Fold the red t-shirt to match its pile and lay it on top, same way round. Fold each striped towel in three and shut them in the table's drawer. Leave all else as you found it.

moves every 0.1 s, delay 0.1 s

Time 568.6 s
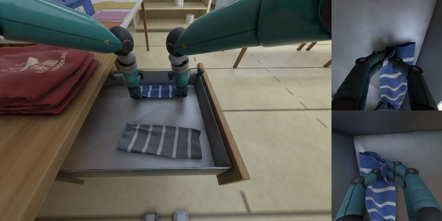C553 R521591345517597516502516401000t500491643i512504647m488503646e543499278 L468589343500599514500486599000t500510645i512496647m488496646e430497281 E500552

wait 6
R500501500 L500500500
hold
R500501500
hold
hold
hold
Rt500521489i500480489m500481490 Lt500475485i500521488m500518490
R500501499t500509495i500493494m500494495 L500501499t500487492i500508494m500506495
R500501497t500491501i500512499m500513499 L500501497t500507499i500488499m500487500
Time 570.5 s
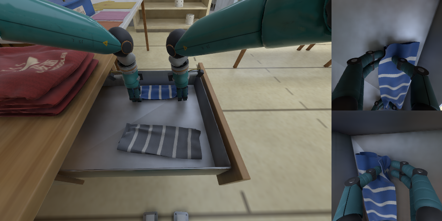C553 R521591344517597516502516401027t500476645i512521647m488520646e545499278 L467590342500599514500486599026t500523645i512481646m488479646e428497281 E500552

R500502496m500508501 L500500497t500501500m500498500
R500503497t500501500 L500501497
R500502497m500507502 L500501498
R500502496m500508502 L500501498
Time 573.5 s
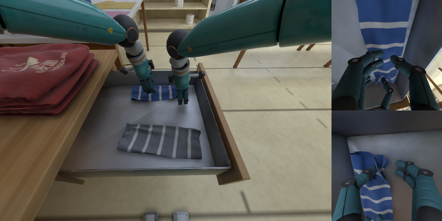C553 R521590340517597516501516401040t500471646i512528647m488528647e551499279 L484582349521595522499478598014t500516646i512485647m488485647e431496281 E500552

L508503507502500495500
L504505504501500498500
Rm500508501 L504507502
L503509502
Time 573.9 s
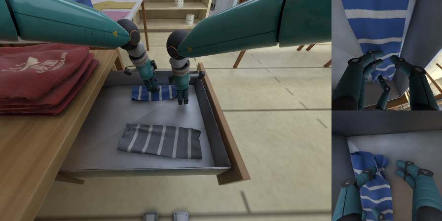C553 R521590340517597516501516401040t500471646i512528647m488528647e551499279 L488584351525594524499476597014t500516646i512485647m488485647e435498281 E500552

L502511502
L501512501
L501511501
hold
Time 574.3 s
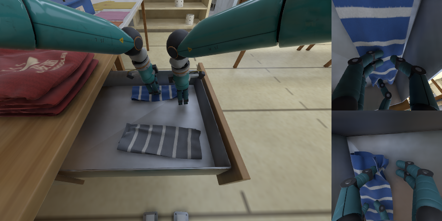C553 R521590340517597516501516401040t500471646i512528647m488528646e551499279 L488588352525594524499476597014t500516646i512485647m488485647e440501279 E500552

Rm500508502 L500502500
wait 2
Rm500507502
L500502500
hold
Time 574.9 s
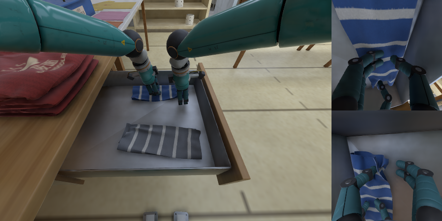C553 R521590340517597516501516401041t500471646i512528647m488529647e551499279 L488589352525594524499476597014t500516646i512486646m488485647e442501279 E500552

Li500498501
hold
L500502501i500497501
hold
hold
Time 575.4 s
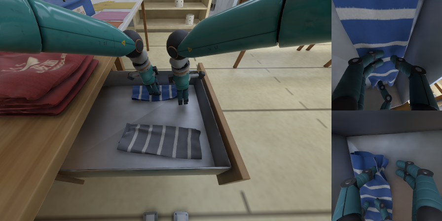C553 R521590340517597516502516401040t500471646i512528647m488528647e551499279 L488589352525594524499476597013t500517646i512487646m488485647e442501279 E500552

Li500496502
hold
Li500495502
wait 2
R500498501
R501496501499501500500 Li500494503
R501496500499501500500
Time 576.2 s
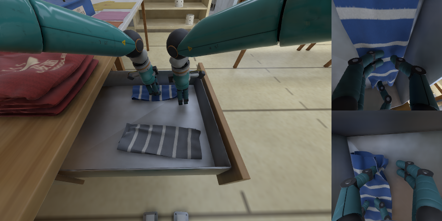C553 R521590340517597516501516401043t500471646i512528647m488533648e552499279 L488589352525594524498476597014t500517646i512486646m488485647e443501279 E500552

R500498499498500499500m500496499
R500500497497500499500m500494498
R499501496496500500500m500494498 L501503499
R500502494496500500500m500496499 Li500494502
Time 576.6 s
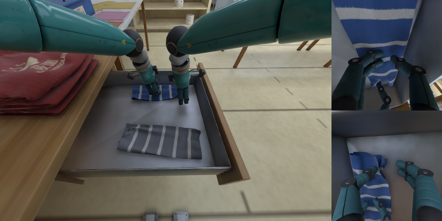C553 R521589339518598512501512401042t500471646i512528647m488531647e551498279 L488589352525594524499476597014t500517646i512485647m488485647e442501279 E500552

R500502493496500500500
R500502492495500500500
R500501493495500500500
R500501493496500500500
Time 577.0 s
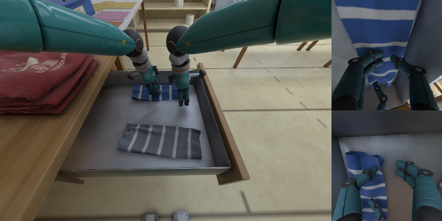C553 R521590336517598506501505400040t500471646i512528647m488528647e550499279 L488589352525594524499476597014t500517646i512485647m488485647e443501279 E500552

R501501492496500500500
R501501491496500500500
R501501492496500499500
R500501492496500499500
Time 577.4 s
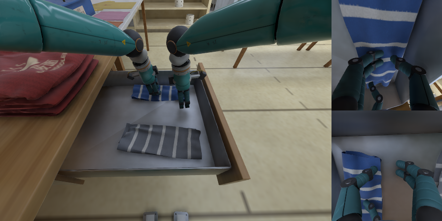C553 R521590333517599500501500400040t500471646i512528647m488528647e550499279 L488589352525594524499476597014t500517646i512485647m488485647e443501279 E500552

R500501492496500500500
R501500495 Li500493502
R501500498
hold
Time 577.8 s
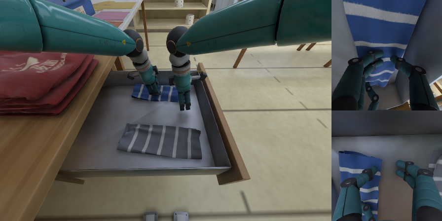C553 R521590330517598496501496400040t500471646i512528647m488528647e551499279 L488589352525594524499476597014t500517646i512485647m488485647e443501279 E500552

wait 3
R500501500
hold
hold
R500501500
hold
hold
L500500498
L500498497501500499500
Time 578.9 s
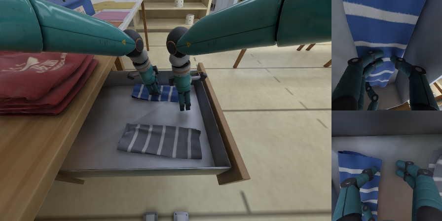C553 R521590330517598496501496400040t500471646i512528647m488528647e551499279 L489589352525594524499476597014t500517646i512485646m488485647e443501279 E500552

L500498496
hold
R500502500 Li500498501
R500504500 L501501499i500499500
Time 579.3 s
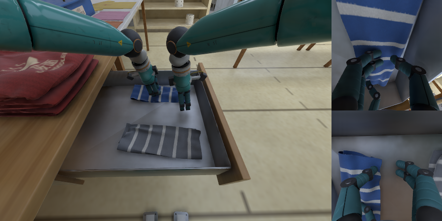C553 R521590330518598496501496400040t500471646i512528647m488528647e551499279 L489588351526593525498475597017t500517646i512480648m488485647e438501279 E500552

R500504499 Li500501500
R500503499 L500501499i500502500
R500500499 L500498499i500502500
R500495499 L500494500i500502499
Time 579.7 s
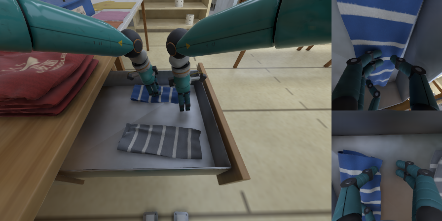C553 R521591330517598496501496400040t500471645i512528647m488528647e550500278 L489588351526593525498475597016t500517646i512481648m488485647e438501279 E500552

R501488500 L500489500i500503499
R501484500 L499485500
R501482499 L500483499
R500480498 L500483499
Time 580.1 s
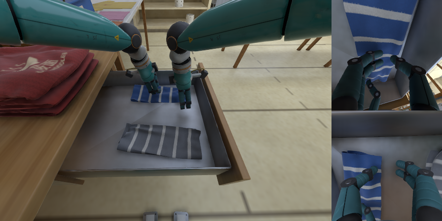C553 R521586330517598496501496400040t500471646i512528647m488528647e554497280 L489584351526593525498475597015t500517646i512484647m488485647e434499280 E500552

R500480499500500501500 L500483498498500502500
R501481499500500502500 L499482498497500503500
R501481498500500502500 L499481496496500503500
R501480497500500502500 L497482494496500504500
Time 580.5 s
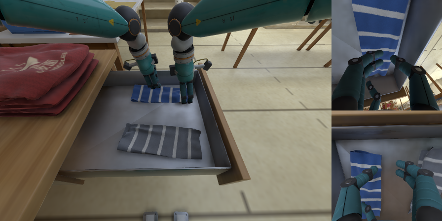C553 R521578329516599497501497400040t500471646i512528647m488528647e560493282 L489576350524594523499477597014t500517646i512485647m488485647e431494282 E500552

R500479496500500502500 L497481493496500504500
R501479496500500502500 L496480492497500503500
R501479496500500503500 L495479489497500503500
R501478495 L494478488496499504500
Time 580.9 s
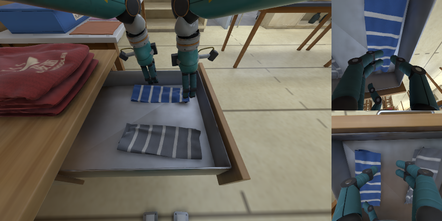C553 R521569328513599498501497400040t500471646i512528647m488528647e567488283 L487568347519596519499481598014t500517646i512485647m488485647e428488284 E500552

R500476494500500502500 L494477487496499504500
R500476494500500502500 L493477485496500503500
R501476494500500503500 L492477483496500503500
R501475493 L492475483496500503500
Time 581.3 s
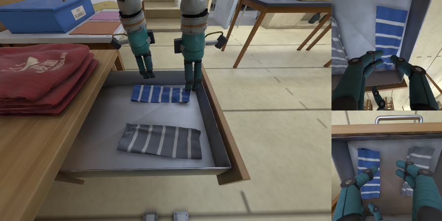C553 R521559326509600498501498400040t500471646i512528647m488528647e573484284 L484558341514598514499486599014t500517646i512485647m488485647e422482285 E500552

R501474493500500502500 L491474482496500503500
R501473493500500502500 L490473480496500504500
R501474492500500502500 L489473479496500504500
R501473492500500503500 L489473478496500504500
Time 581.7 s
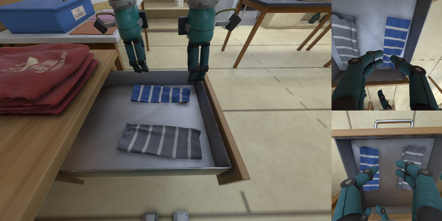C553 R522547323506600499501499400040t500471646i512528647m488528647e579478284 L480547333509599509500491600014t500517646i512485647m488485647e415474285 E500552

R501472492 L488471477496500503500
R501471491500500502500 L488470476496499503500
R500470490500500502500 L488469475496499504500
R501471491500500502500 L488471475496500504500
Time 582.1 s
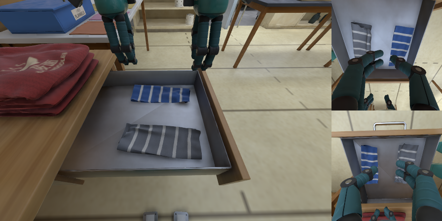C553 R521535319502600500501500400040t500471646i512528647m488528647e584473283 L475534323504600504499496600014t500517646i512485647m488485647e408466284 E500552

R501482495 L493482485
L498495495
R500501500
hold
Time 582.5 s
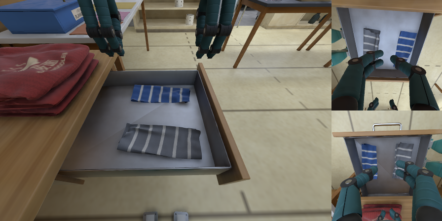C553 R522527317500600500501500400040t500471646i512528647m488528647e587469283 L471526316500600501499499600014t500517646i512485647m488485647e405462282 E500552

hold
hold
R500500501 L500500501
R500499502 L500499502
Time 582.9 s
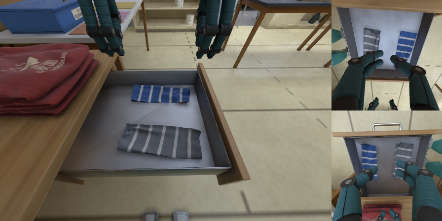C553 R522527317500600500501500400040t500471646i512528647m488528647e587469283 L471526316500600501499499600014t500517646i512485647m488485647e405462282 E500552

hold
hold
hold
B499500503
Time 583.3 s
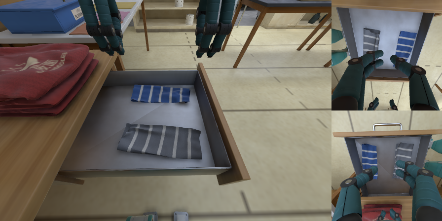C553 R522527317500600500501500400040t500471646i512528647m488528647e587469283 L472526317500600501499499600014t500517646i512485647m488485647e405461282 E500552

B496501510
B492502522
B488503534
B485504545
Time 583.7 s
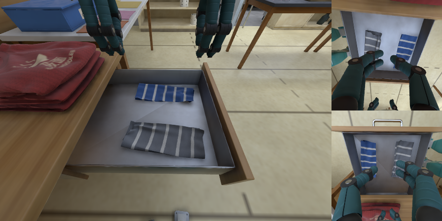C553 R522527317500600500501500400040t500471646i512528647m488528647e588469282 L472526317500600501499499600014t500517646i512485647m488485647e406461284 E500552

R499500499 B481504553
B478505562
B476505569
B474505574
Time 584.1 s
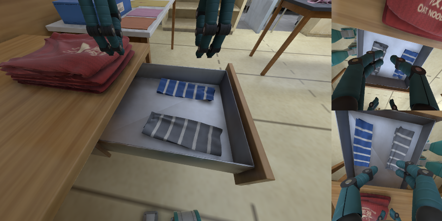C553 R521527317500600500501500400040t500471646i512528647m488528647e589469282 L471526317500600501499499600014t500517646i512485647m488485647e407461286 E500552

B473505577
B472505579
B472506579
B473506576
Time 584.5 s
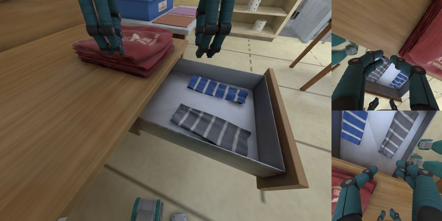C553 R521527317500600500501500400040t500471646i512528647m488528647e589469282 L471526317501600501499499600014t500517646i512485647m488485647e408461287 E500552

B475505572
B477504567
B479504559
B482504552
